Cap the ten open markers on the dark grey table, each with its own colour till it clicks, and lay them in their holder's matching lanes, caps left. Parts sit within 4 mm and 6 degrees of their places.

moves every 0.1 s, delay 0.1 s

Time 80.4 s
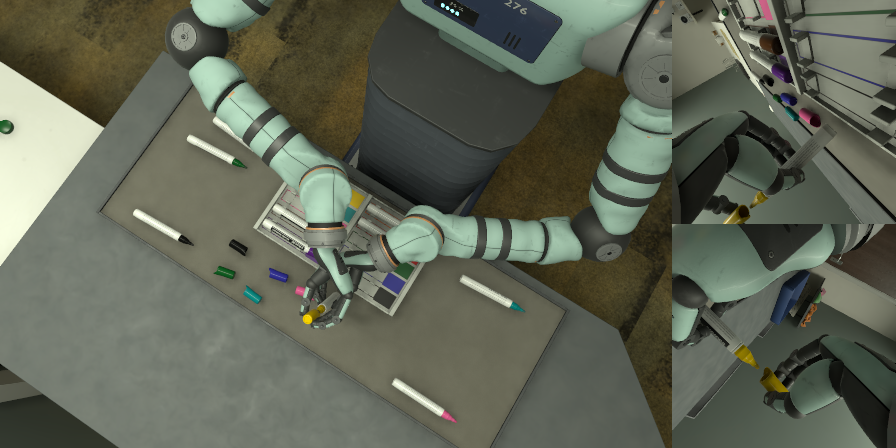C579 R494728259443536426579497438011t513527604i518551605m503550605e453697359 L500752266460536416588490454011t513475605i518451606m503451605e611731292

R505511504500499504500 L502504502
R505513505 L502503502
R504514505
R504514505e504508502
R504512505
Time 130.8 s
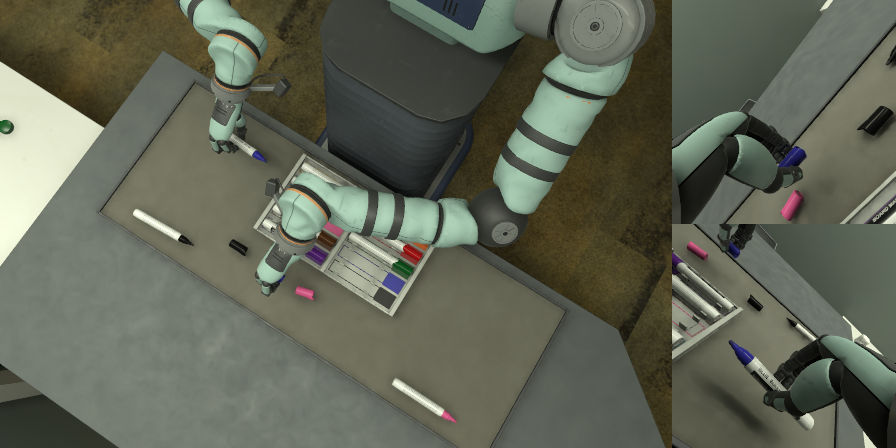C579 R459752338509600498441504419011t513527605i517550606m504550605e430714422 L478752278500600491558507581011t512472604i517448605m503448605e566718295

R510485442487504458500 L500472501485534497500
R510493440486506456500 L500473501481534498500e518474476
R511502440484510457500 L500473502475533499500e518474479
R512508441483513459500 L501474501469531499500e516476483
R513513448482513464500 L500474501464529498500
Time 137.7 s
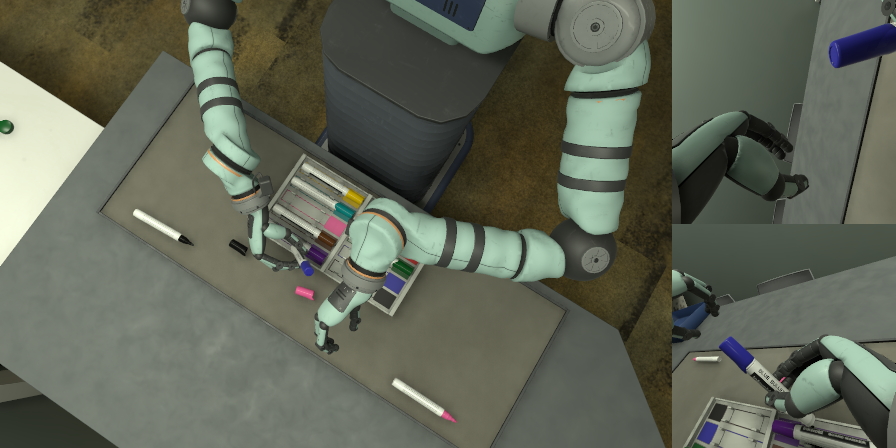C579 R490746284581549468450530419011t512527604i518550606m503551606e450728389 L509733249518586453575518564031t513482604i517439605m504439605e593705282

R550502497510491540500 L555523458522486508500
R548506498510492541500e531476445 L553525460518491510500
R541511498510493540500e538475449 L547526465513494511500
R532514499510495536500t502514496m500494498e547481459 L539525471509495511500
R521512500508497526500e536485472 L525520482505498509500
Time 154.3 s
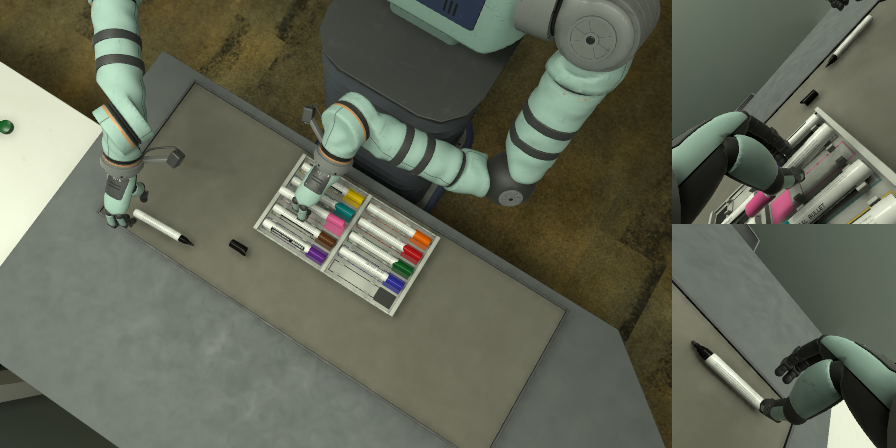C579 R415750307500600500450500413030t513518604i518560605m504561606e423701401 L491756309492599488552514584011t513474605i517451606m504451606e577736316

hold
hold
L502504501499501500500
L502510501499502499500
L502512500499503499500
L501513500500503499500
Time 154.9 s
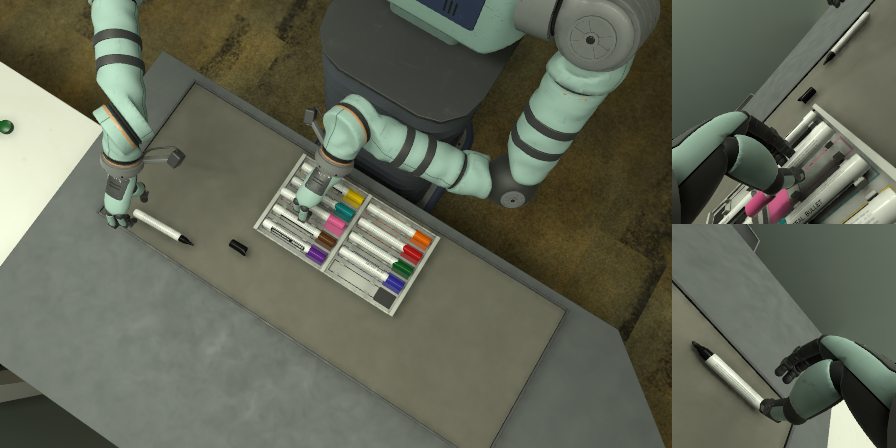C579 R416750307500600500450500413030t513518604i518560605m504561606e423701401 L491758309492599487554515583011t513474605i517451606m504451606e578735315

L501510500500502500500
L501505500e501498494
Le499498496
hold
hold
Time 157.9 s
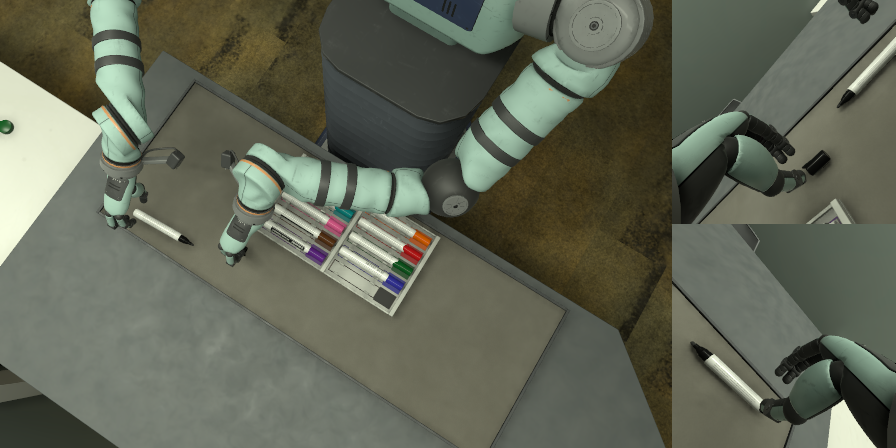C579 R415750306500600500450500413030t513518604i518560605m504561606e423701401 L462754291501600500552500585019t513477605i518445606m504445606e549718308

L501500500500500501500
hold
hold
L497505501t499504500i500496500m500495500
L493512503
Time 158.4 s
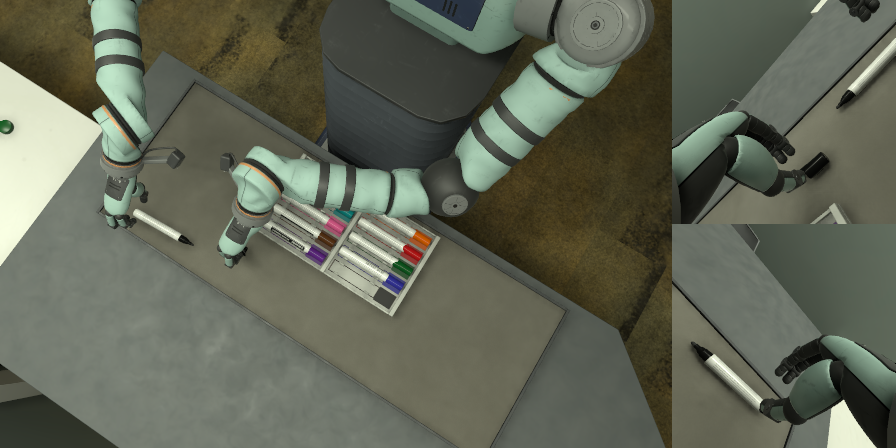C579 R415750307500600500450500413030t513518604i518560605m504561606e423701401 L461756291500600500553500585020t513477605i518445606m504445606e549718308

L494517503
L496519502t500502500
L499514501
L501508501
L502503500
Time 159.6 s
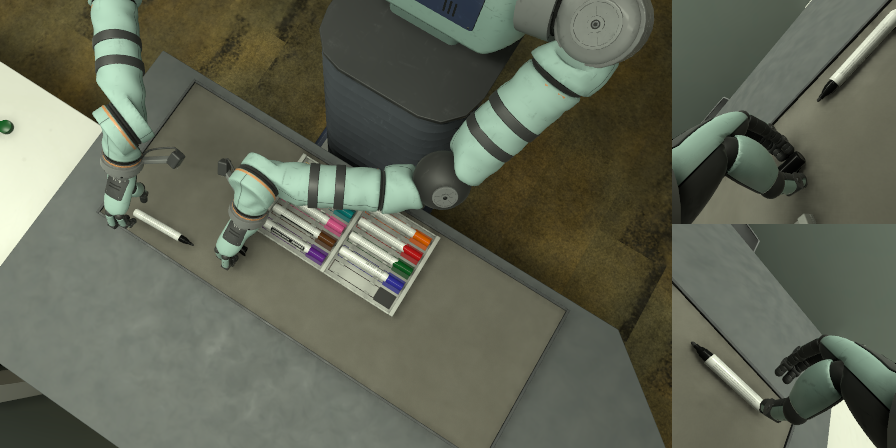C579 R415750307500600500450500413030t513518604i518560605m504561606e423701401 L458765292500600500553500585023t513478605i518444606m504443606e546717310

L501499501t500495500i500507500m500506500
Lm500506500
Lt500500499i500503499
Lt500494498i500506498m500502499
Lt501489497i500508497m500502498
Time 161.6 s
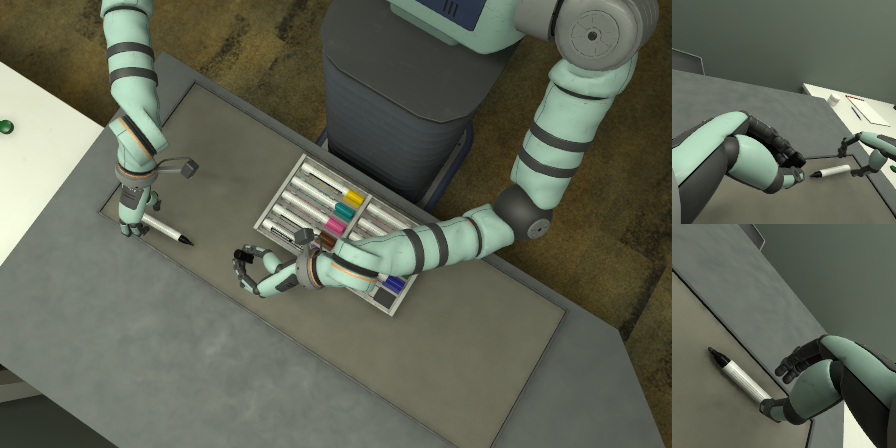C579 R420755304500600500450500413030t513518604i518560605m504561606e425704398 L467733282428536560554475580011t513474605i518450606m503449605e580726300

L512487481526498526500
L505496489517499518500
L499502497508500509500
L498502502503500503500
L500500502
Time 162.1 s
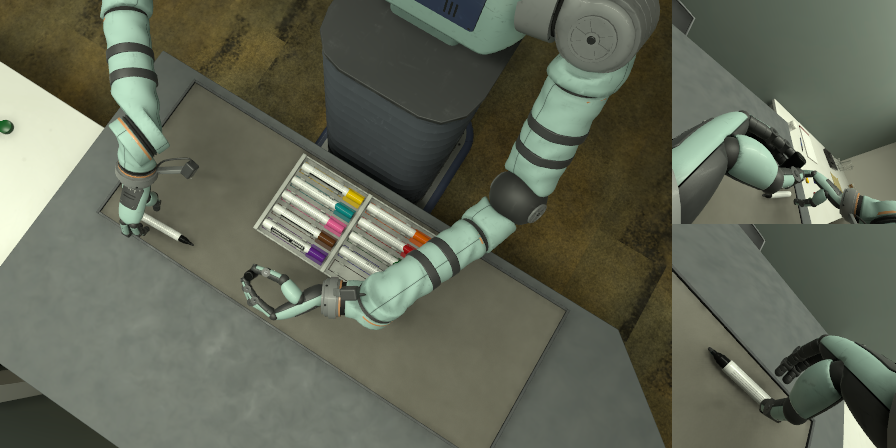C579 R420755304500600500450500413030t513518604i518560605m504561606e425704398 L471727274424483562564468570011t513474605i518450606m503449605e579731307

hold
hold
R505505497501500500500t500501500i500499500m500499500
R508513494
R507517494
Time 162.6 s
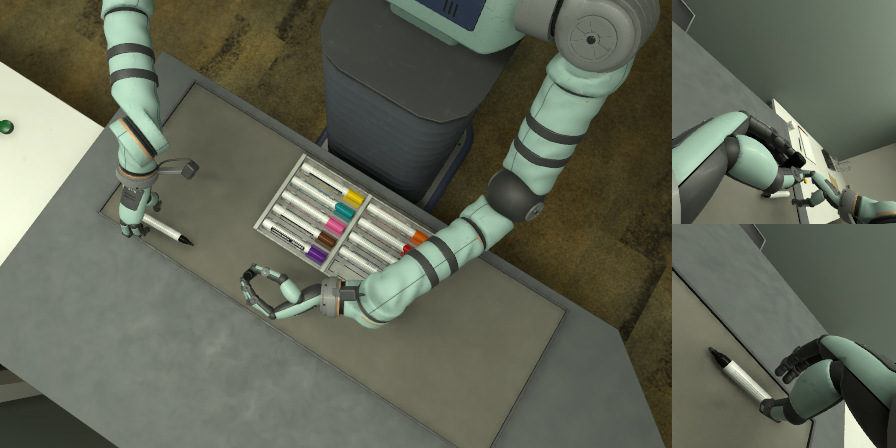C579 R420756303500600500450500413030t513518604i518560605m504561606e425705397 L471728274424482562564468570011t513474605i518450606m503449605e578732308

R505518497
R503514499
R502508500
R501503501
hold
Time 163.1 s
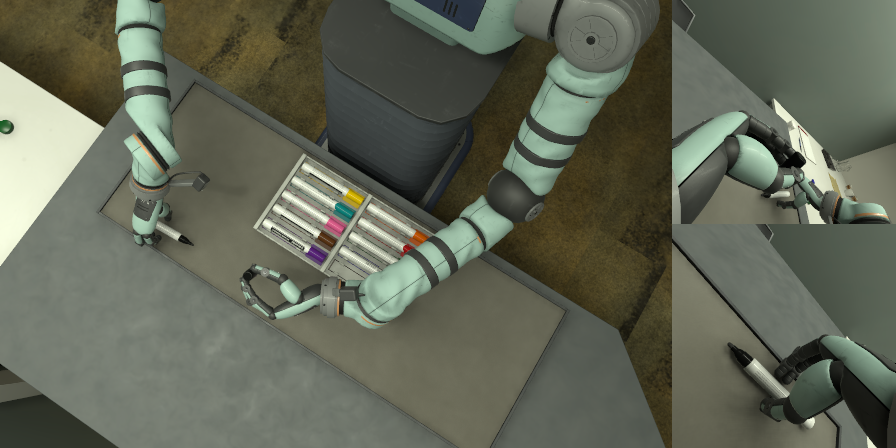C579 R422765301500600501450501413028t513519604i518559605m504560606e429709395 L471728274424482562564468570011t513474605i518450606m503449605e578732308

hold
Rt500505500i500495500m500495500
hold
Ri500495500m500495500
Rt500504500i500494500m500494500
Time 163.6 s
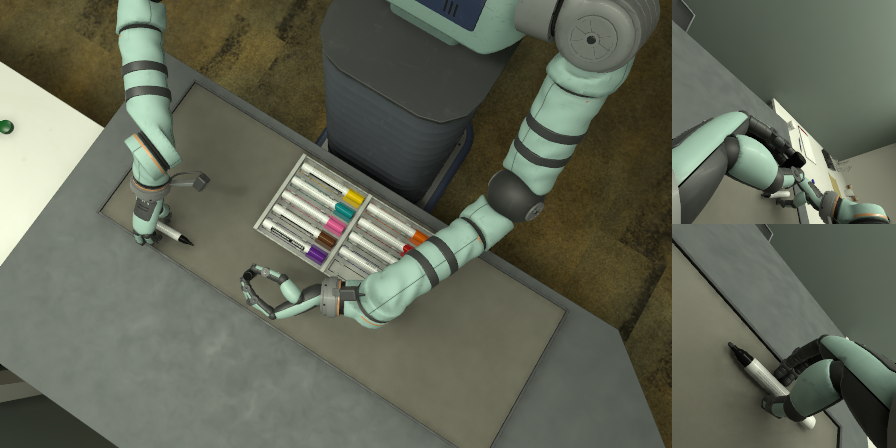C579 R422765301500600500450500413021t513523604i518557606m504556605e429709395 L471728274424482562564468570011t513474605i518450606m503449605e578732308

Rt500504500i500494500m500495500
Ri500493500m500494500 Lt500487495m500503499
Rt499504500i500492499m500494500
Rt499499500i500492499m500499499
Rt500501499i500495499m500498499
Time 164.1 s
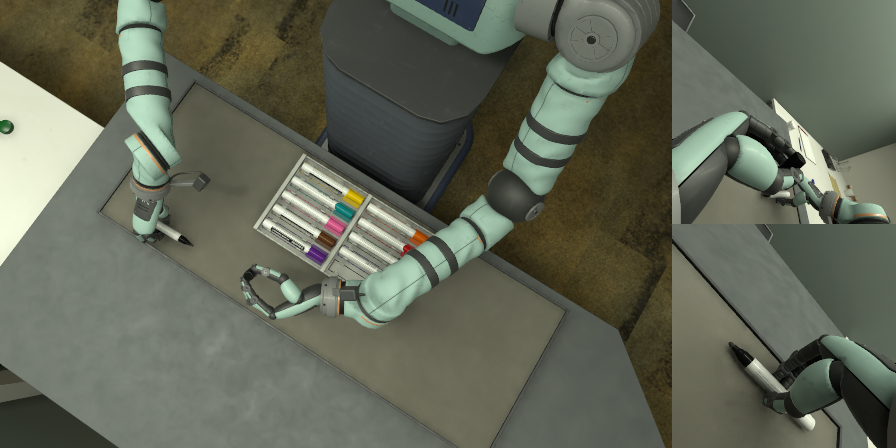C579 R422765301500600500450500413012t513525605i518550606m504550606e429709395 L471728274424482562564468570012t512474604i518450606m503449605e578732308

Rt500507498m500498499
Rt501513497i499494498m500496499
Rt501515496i499492497m500495498
R501496501 L502497500
R501488501i499491497m500494498 L504494498t503487496m500505498
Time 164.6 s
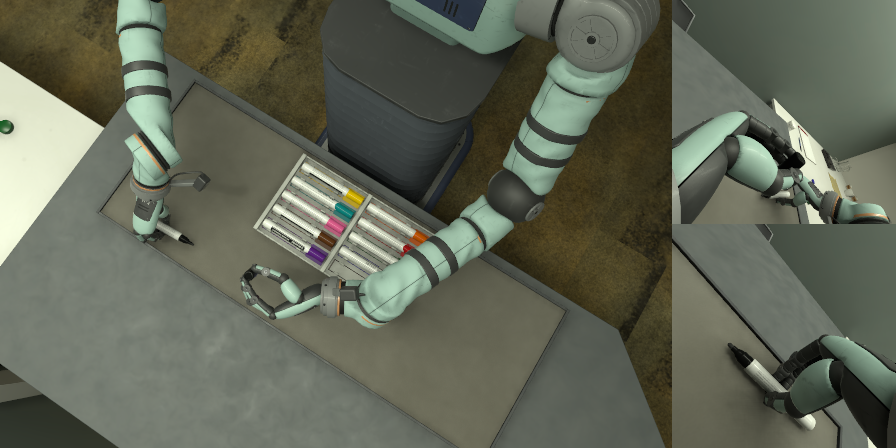C579 R422765301500600500450500413011t513526605i518549606m503550606e429709395 L471728274424482562564468570011t511473604i518450606m503449606e578732308

R506475499498501498500 L504493499
R515462497496502493500 L502496501
R526460494491505484500 L500500502
R536467492485508472500 L498503502
R543478490482510463500 L497503502
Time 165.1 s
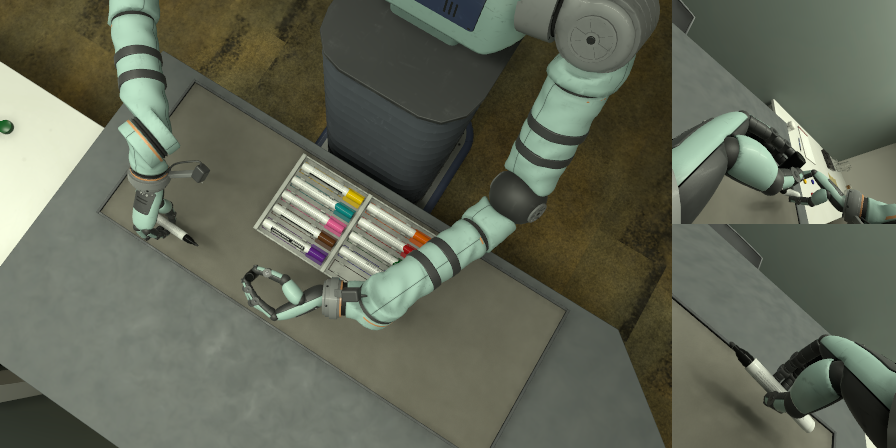C579 R431749299517598489446500416011t513526605i517549606m503549606e427706397 L471727274424482562564468570011t513474604i518450606m503449605e579732307

R547488487481510458500
R549498486482510456500
R550506485483509455500
R548511485485507456500
R542515486487505460500
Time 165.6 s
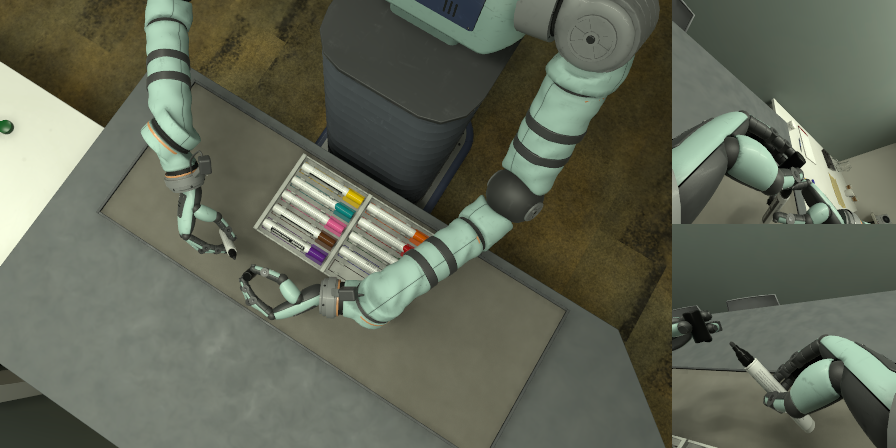C579 R456746291571556457439519423011t513526605i517549606m503549606e437721402 L470728274424482562564468570011t513474604i518450606m503449605e578732308

R531515488490504469500
R519512491494502483500
R510507495497501493500
R505503499
hold
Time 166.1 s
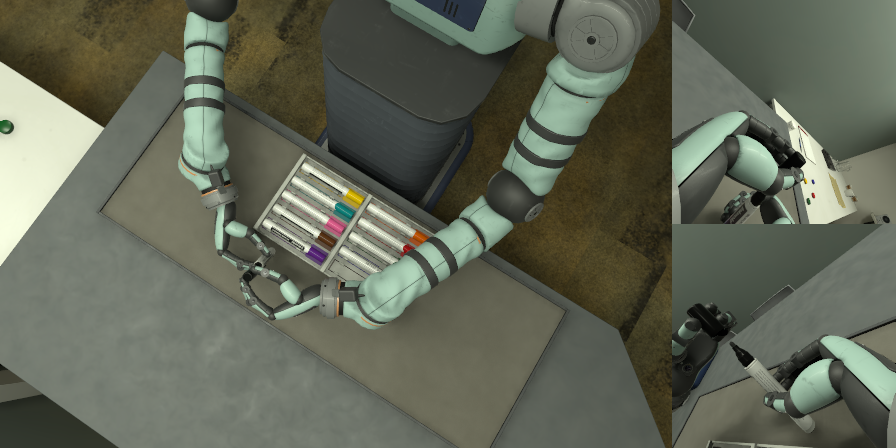C579 R471751284585511448447534422011t513526605i517549606m503549606e450731399 L471728274424482562564468570011t513474604i518450606m503449605e578732308

hold
hold
hold
R501501502 L501505502504500499500
R501504503 L501511504507500498500
R501504503 L502513506505500499500
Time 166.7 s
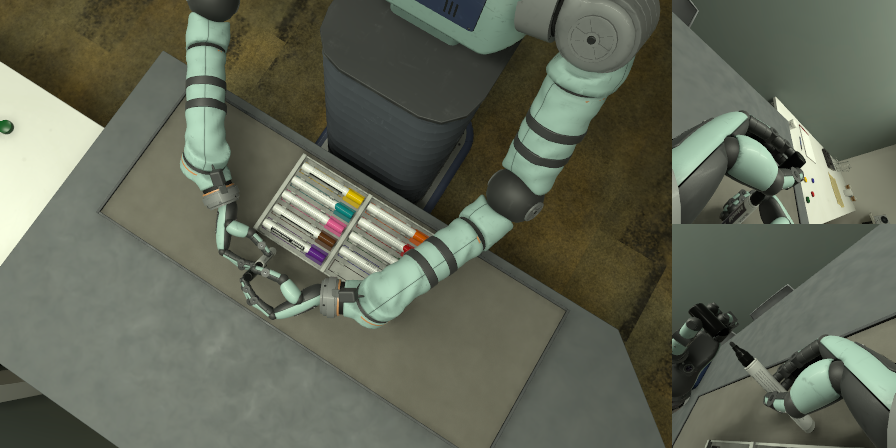C579 R471752285584511448447534422011t513526605i517549606m503549606e451732399 L471730274423481561564465568011t513474604i518450606m503449605e578732308

R501503503 L503514507t501487496i499510496
R501501502 L503514507
L502513507e501503504
L502511506e502501501
L502509504e502500500
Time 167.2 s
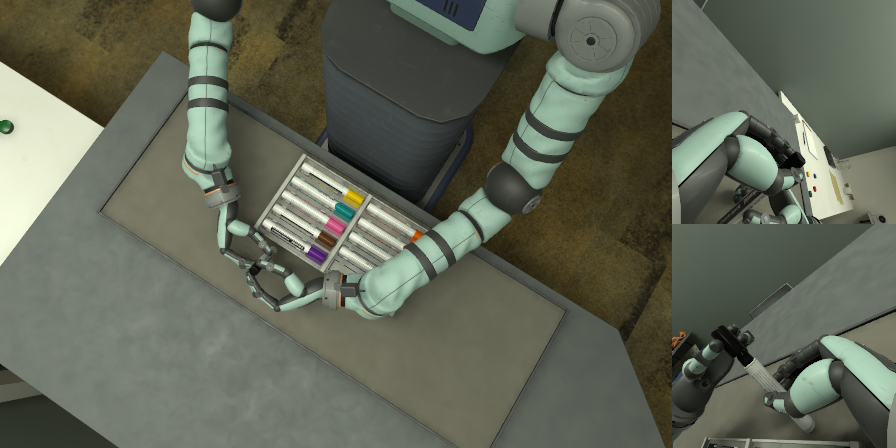C579 R471754285584511448447534422011t513526605i517549606m503549606e452733399 L472738278423479561564462567011t512474604i517450606m503449605e578734312

hold
L501500502
hold
hold
hold
hold
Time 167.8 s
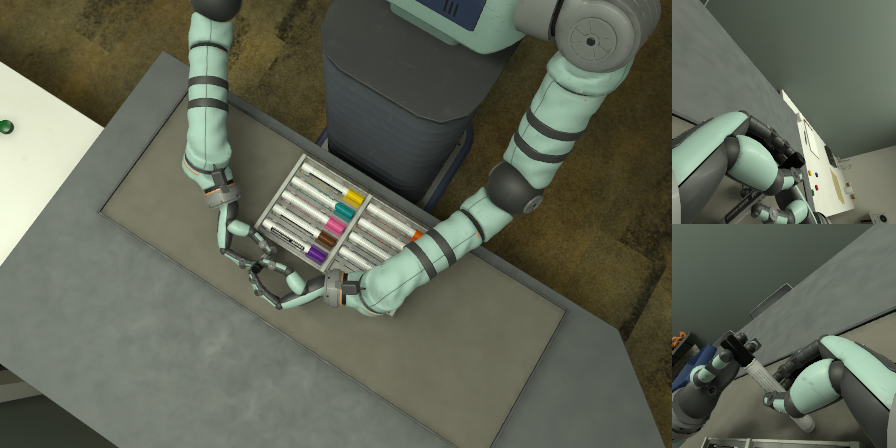C579 R471754285584511448447534422011t513526605i517549606m503549606e452733399 L472740278423479561564462567011t512474604i517450606m503449605e579734312

hold
Rt499513496i500492497m501494497 L500498501
hold
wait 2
Lt500493498i500505498m500502499
L501499501t501500500i500501500m500501500
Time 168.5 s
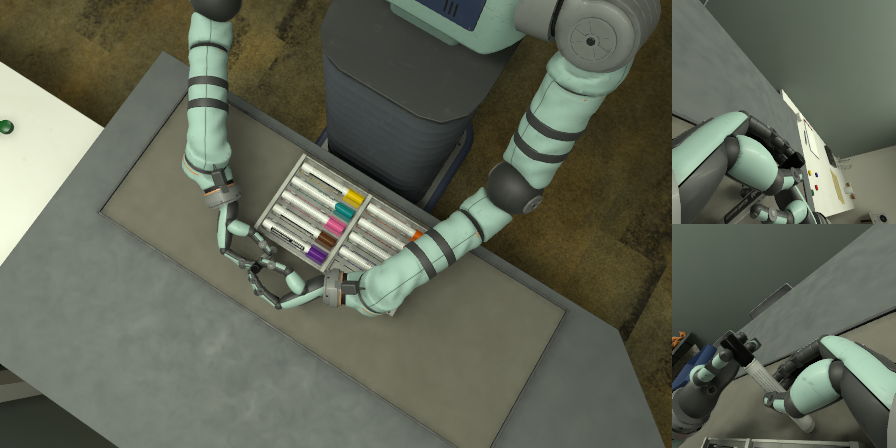C579 R471754285584511448447534422010t513526605i517549606m504549605e452733399 L472740278423479561564462567011t512474604i517450606m503449605e579734312

L501500501t500501500i500499500m500499500
L501499501500500499500t500501500i500498500m500498500
L500493499499502495500t500502500i500498500m500497500
L499487496498504490500t500503500i500497500m500497500
L498485494497506487500t500508500i500491500m500492500
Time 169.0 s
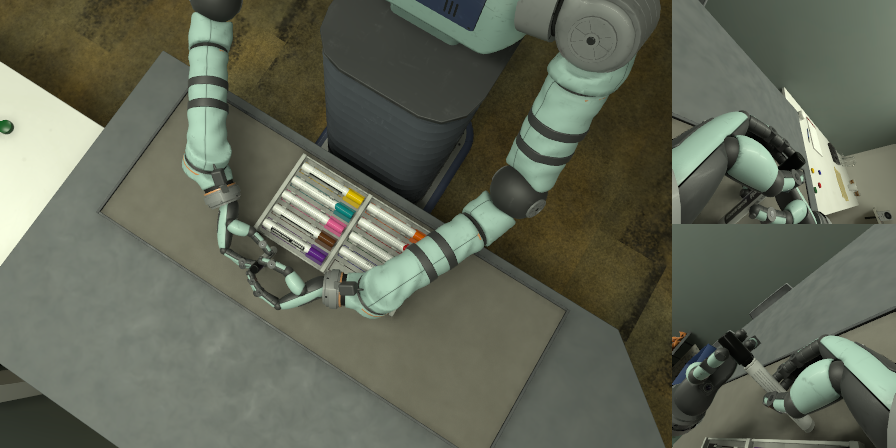C579 R471754285584511448447534422010t513526605i517549606m504549605e452733399 L471739278424484563563460566017t512476604i517448606m503447606e580733310

L497485492496506487500t500506500
L495491490497504490500t500503500
L493497490498503494500i501498500m501498500
L494502494
L496505498500500499500t501500500
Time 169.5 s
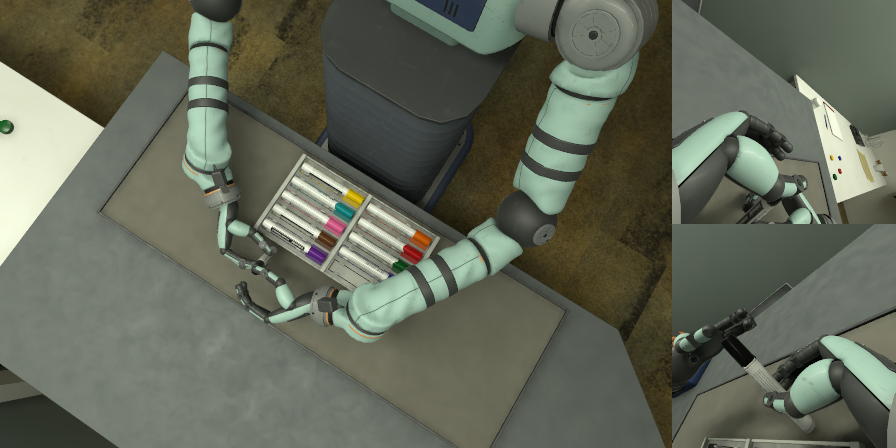C579 R471754285584511448447534422010t513526605i517549606m504549605e452733399 L469735273428500569560452564030t512482604i517439606m503439606e579723296

L498506501
L500506502
L502509504
L502512505
L501510504t496499500
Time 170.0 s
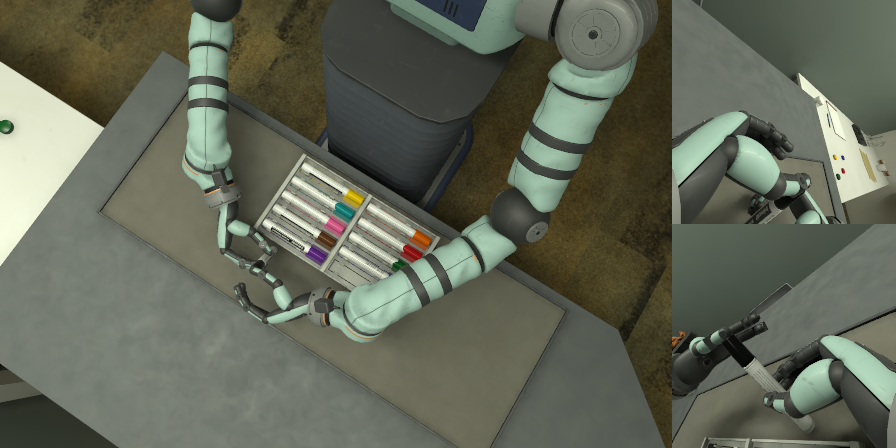C579 R471754285584511448447534422011t513526605i517549606m504549605e452733399 L468740274427500569560451564031t518483605i518439606m504439606e577724298

L501507503t491498500
Lt490498500
L501503503t486497500
Lt484496500
Lt482496499
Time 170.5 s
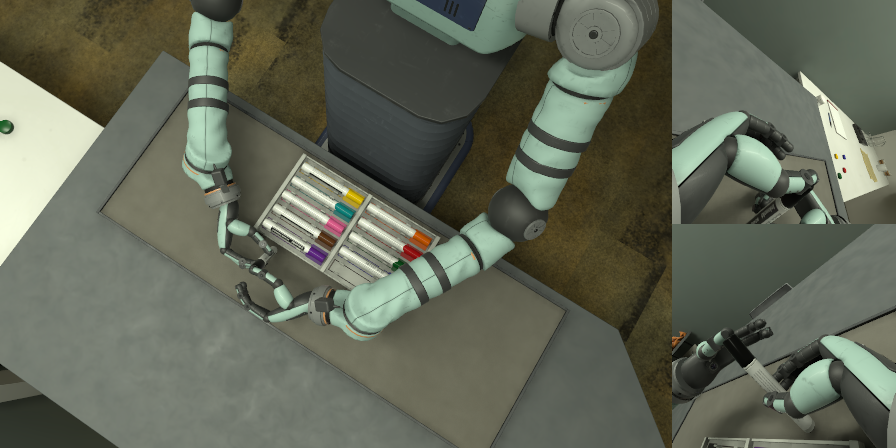C579 R471754285584511448447534422011t513525605i517549606m504549605e452733399 L468742274427500569560451563033t524485605i518439606m504439606e576724299

Lt480495499
Lt479494498
Rt499514496i500493498 L501500501t478496498i500497500m500497500
L499488496t477502497i500492499m500492499
L500475490t475509497i500486500m500486500
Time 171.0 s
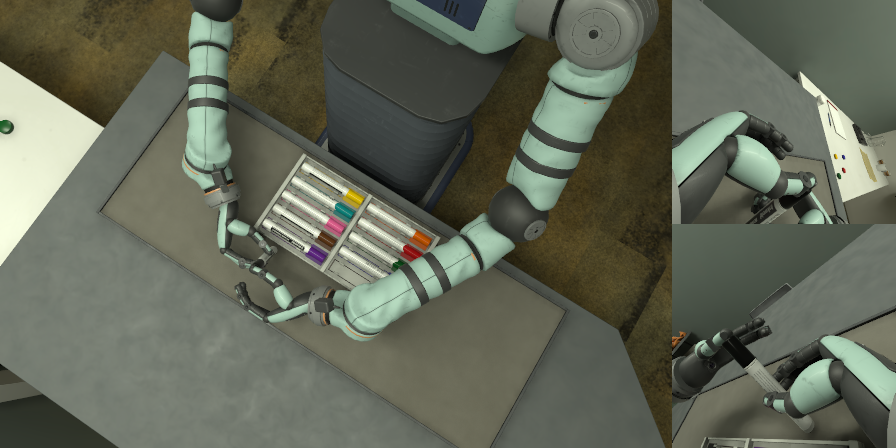C579 R471754285584511448447534422011t513526605i518549606m504549605e452733399 L468741274427500569560451563035t519485605i518438606m504438606e576724298

L512470488498501500500t480517496i500483500m500483500
R501498501 L528471487497502499500t497522499i500482500m500482500
R503493501501499500500 L546476487493504496500t511519500i500487499m500484500
R506486500502497500500 L558479487487507493500t516511501i500491498
R518481496505495505500 L563483487482510493500
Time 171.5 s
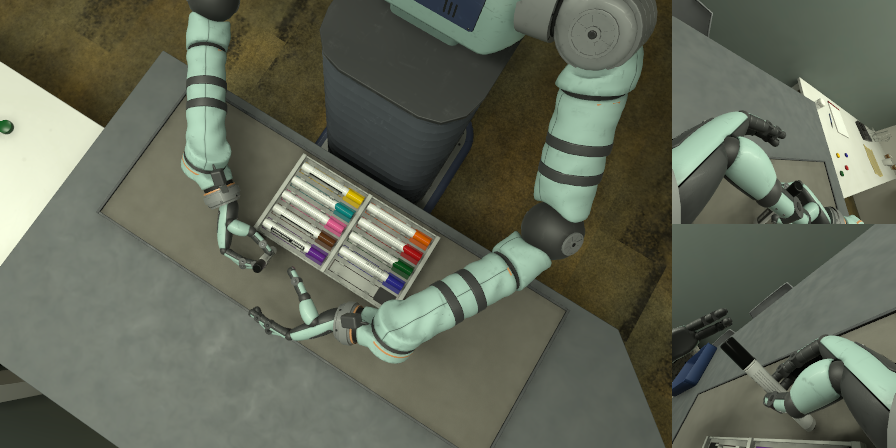C579 R472753285585511448448535422011t513526605i518549606m504549605e451732399 L479729267429507570560452565079t500506603i518415606m504416606e587718291

R530479493508493513500 L565487488479512494500
R538483492509492525500 L565491490475513495500
R542489491510491535500 L565494491471513494500t501500500
R544494489510491540500 L566496493468510491500
R545498489508492543500t501514496 L566498494465506488500
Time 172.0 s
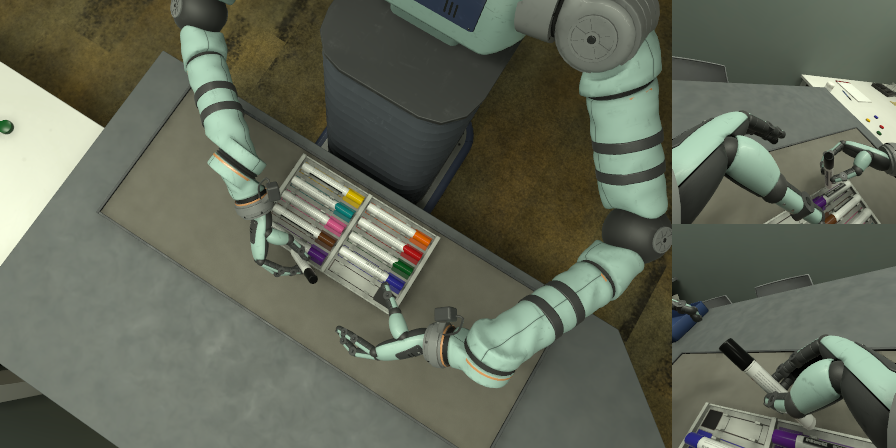C579 R490746281577554466446525420011t512526605i518549606m504549605e447725388 L518724260448552568569477569081t512511603i518414605m504411606e614708288

R545503491507493544500 L564501496464500481500
R544507492507495545500 L562504498464496475500e549467519
R539511493508496544500 L554507499466494471500e535470516
R532514494509497541500e552482459 L544510500470492470500e520476509
R519513497507499530500e537481470 L528511500480492476500
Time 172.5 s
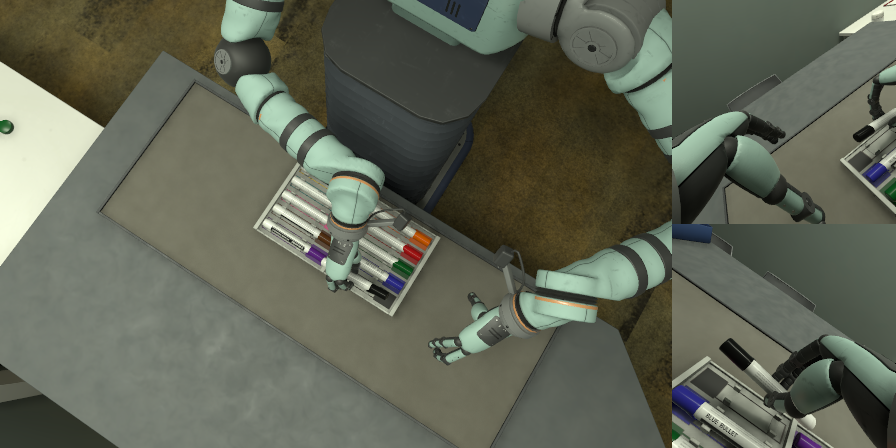C579 R510751276520596481446495416011t512526605i518549606m504549605e466719362 L549728256476595522562498578081t513511603i518414605m504411606e641693297

R508509500504500517500t502514496e520485482 L513510500489494485500
R502504501502500508500e509491491 L504504500495497492500
R500501502501500502500
L500499502
hold
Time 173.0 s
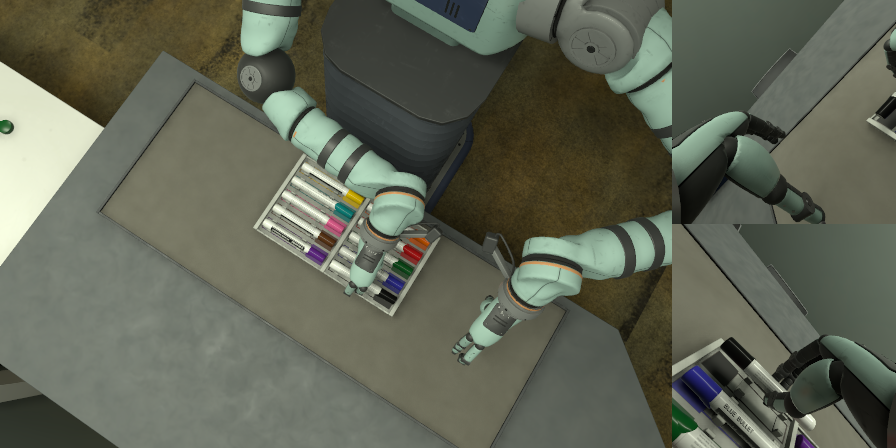C579 R514756275490599489450485415011t513526605i518549606m504549605e477713353 L558733254500600500554500584081t513511603i518414605m504411606e642690297

hold
hold
R498499501 L499499502
R498500502
hold
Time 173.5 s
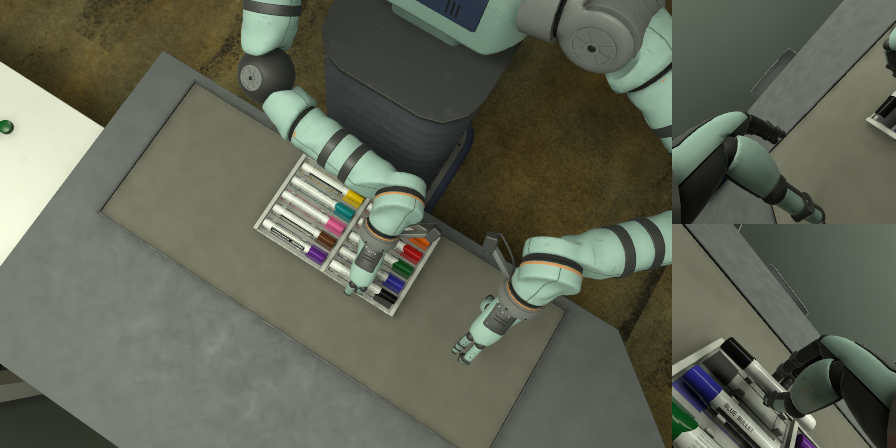C579 R514756275490599489450485414011t513526605i518549606m504549605e477713353 L558733255500600500554500584081t513511603i518413605m504411606e642690297

hold
hold
R499504501499501499500
R499509501499502498500e499497498
R499511502499502497500e497493496
R499511501498502497500e497493495
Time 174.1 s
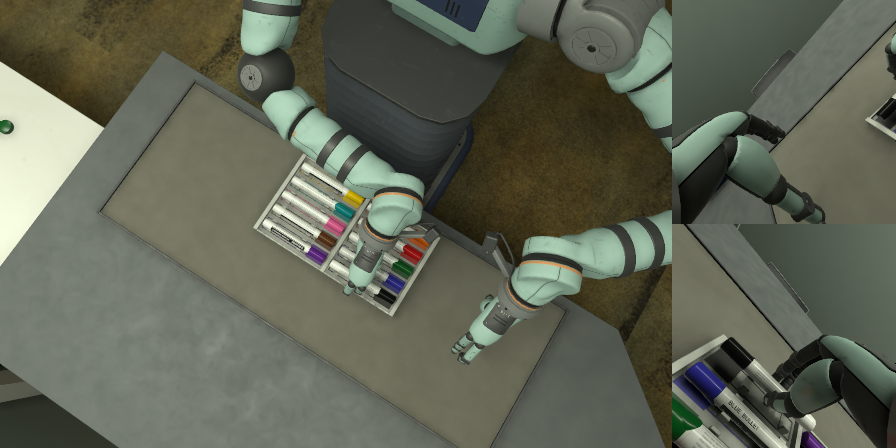C579 R514758275491599488449485415011t513526605i518549606m504549605e476713353 L558733255500600500554500584081t513511603i518413605m504411606e642690297

R499508501e499494495
R499504502e500495496
R500501502e500496497
Re501499498
Rt503514496
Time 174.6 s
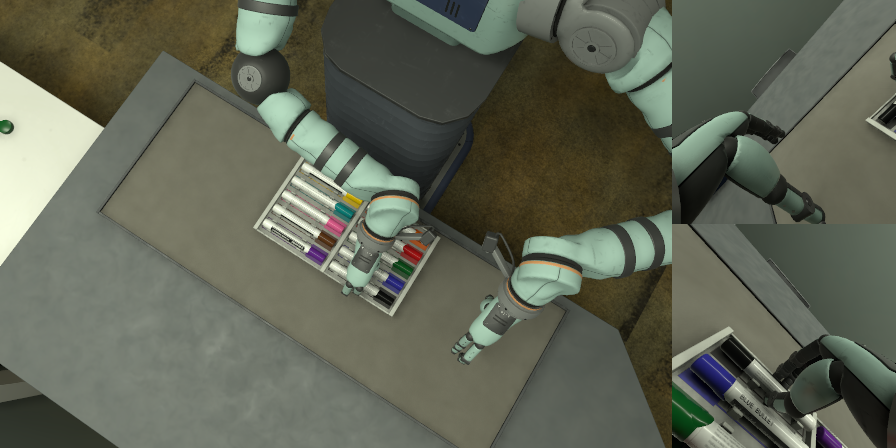C579 R514763275493599487447485417011t513526605i518549606m504549605e475710351 L558733255500600500554500584081t513511603i518413605m504411606e642690297

hold
Rt502511497i500495498m500495498
Rt500504499i500498499m500498499
Rt499500500i500501500m500501500e500495497
R500498501t499499500i500501500m500501500
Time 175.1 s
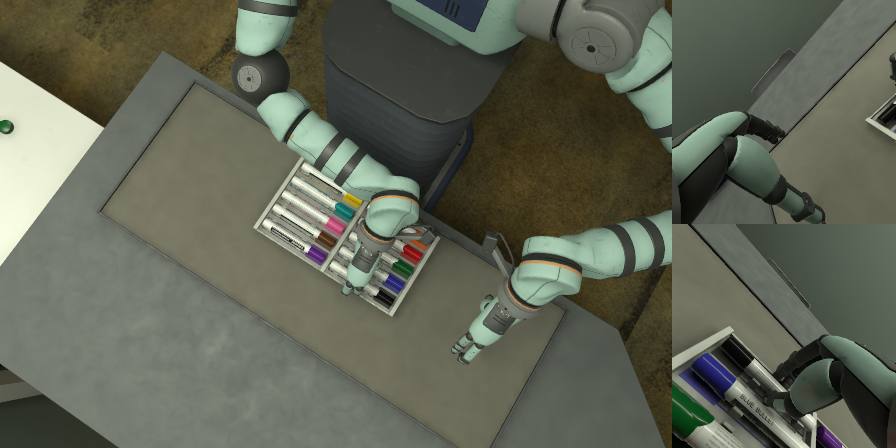C579 R514763275493599487447485417011t513526605i518550606m504549605e475710351 L558733255500600500554500584081t513511603i518413605m504411606e642690297

Rt500498500i500502500m500502500
Rt500498500i500502500m500502500
Rt500496500i500504500m500504500
Rt500495500
hold
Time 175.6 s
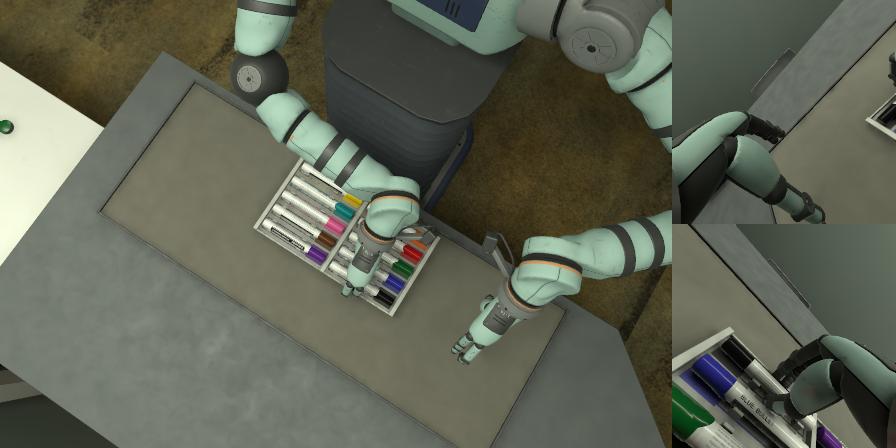C579 R514763275493599487447485416017t513523605i518553606m504553606e475709351 L558733255500600500554500584081t513511603i518413605m504411606e642690297

Rt500496500
Rt500496500
R500496502t500496500
R501493503t500495500e498494496
R501487503e497492495
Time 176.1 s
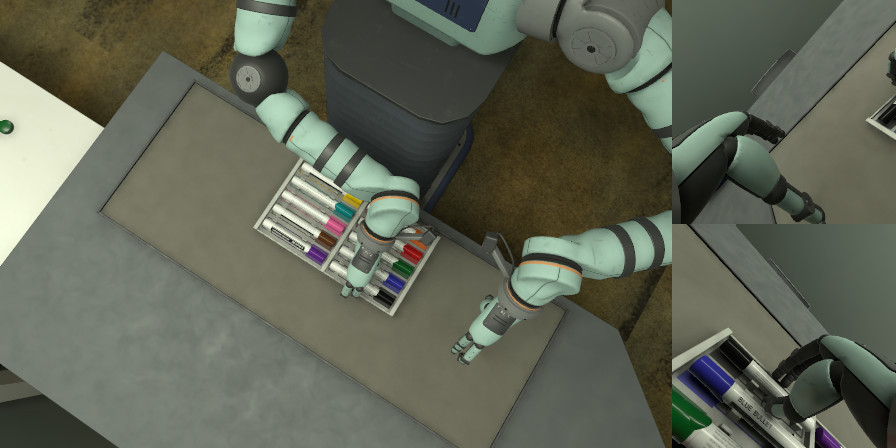C579 R514763275493599487447485417021t513521604i518555606m504555606e474709351 L558733255500600500554500584081t513511603i518413605m504411606e642690297

R500484503e497494497
R500488502t500501500i500501500
Rt500505500
Ri499500499
Rt500504500
